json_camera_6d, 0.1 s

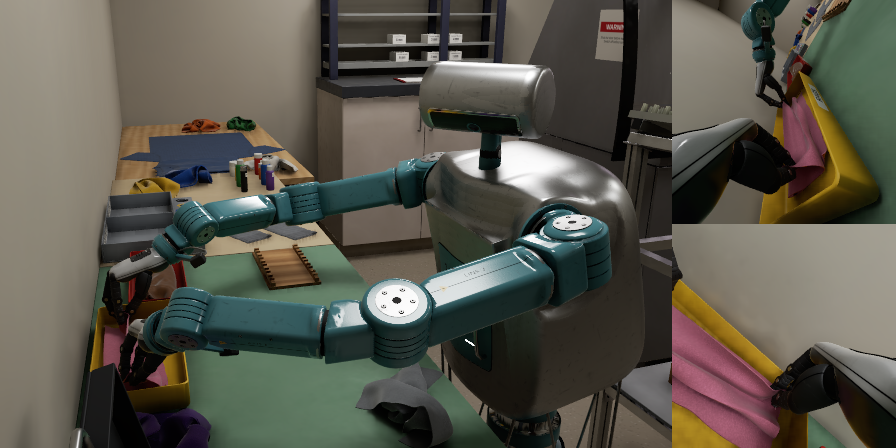R -404 175 1249, -22 96 14, -91 -15 -39, 0, tips 14 41 125, 24 49 125, 3 50 126. L -320 243 1045, -42 85 33, 49 51 -71, 0, tips 16 -44 122, 21 -54 125, 4 -53 124. Base. Camera 589, 0 -95 -31
{"right": {"position": [-0.404, 0.175, 1.249], "rotation": [0.357, 0.213, -0.909, -0.907, -0.155, -0.393], "gripper": 0.000, "thumb": [0.014, 0.041, 0.125], "index": [0.024, 0.049, 0.125], "middle": [0.003, 0.050, 0.126]}, "left": {"position": [-0.320, 0.243, 1.045], "rotation": [0.766, 0.137, 0.628, 0.487, 0.512, -0.707], "gripper": 0.000, "thumb": [0.016, -0.044, 0.122], "index": [0.021, -0.054, 0.125], "middle": [0.004, -0.053, 0.124]}, "base": [0.000, 0.000, 0.000]}

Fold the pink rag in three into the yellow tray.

{"right": {"position": [-0.410, 0.183, 1.251], "rotation": [0.356, 0.218, -0.909, -0.912, -0.131, -0.389], "gripper": 0.001, "thumb": [0.017, 0.063, 0.115], "index": [0.019, 0.036, 0.119], "middle": [0.005, 0.043, 0.122]}, "left": {"position": [-0.325, 0.249, 1.045], "rotation": [0.777, 0.111, 0.619, 0.497, 0.495, -0.713], "gripper": 0.000, "thumb": [0.018, -0.057, 0.117], "index": [0.020, -0.043, 0.121], "middle": [0.005, -0.049, 0.122]}, "base": [0.000, 0.000, 0.000]}
